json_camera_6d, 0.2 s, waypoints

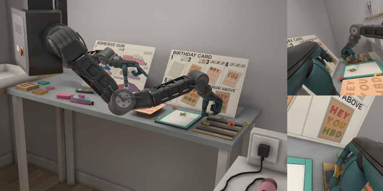R 311 98 1594, -3 96 29, 87 -12 48, 14, tips 17 26 107, 17 66 108, 6 45 63, -10 43 56. L -37 -80 1734, 38 90 -21, -87 43 26, 72, tips 15 12 123, 15 -106 124, 6 -44 75, -10 -40 66. Base. Camera 1435, 3 -95 -30
{"right": {"position": [0.311, 0.098, 1.594], "rotation": [-0.497, -0.268, 0.825, 0.867, -0.124, 0.482], "gripper": 0.014, "thumb": [0.017, 0.026, 0.107], "index": [0.017, 0.066, 0.108], "middle": [0.006, 0.045, 0.063], "ring": [-0.010, 0.043, 0.056]}, "left": {"position": [-0.037, -0.080, 1.734], "rotation": [-0.324, -0.089, -0.942, -0.867, 0.426, 0.258], "gripper": 0.072, "thumb": [0.015, 0.012, 0.123], "index": [0.015, -0.106, 0.124], "middle": [0.006, -0.044, 0.075], "ring": [-0.010, -0.040, 0.066]}, "base": [0.000, 0.000, 0.000]}

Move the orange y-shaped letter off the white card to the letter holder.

{"right": {"position": [0.312, 0.101, 1.594], "rotation": [-0.535, -0.263, 0.803, 0.845, -0.136, 0.518], "gripper": 0.000, "thumb": [0.017, 0.030, 0.105], "index": [0.018, 0.060, 0.106], "middle": [0.006, 0.045, 0.063], "ring": [-0.010, 0.043, 0.056]}, "left": {"position": [-0.037, -0.080, 1.734], "rotation": [-0.324, -0.089, -0.942, -0.867, 0.425, 0.258], "gripper": 0.072, "thumb": [0.015, 0.012, 0.123], "index": [0.016, -0.106, 0.124], "middle": [0.006, -0.043, 0.075], "ring": [-0.010, -0.040, 0.066]}, "base": [0.000, 0.000, 0.000]}
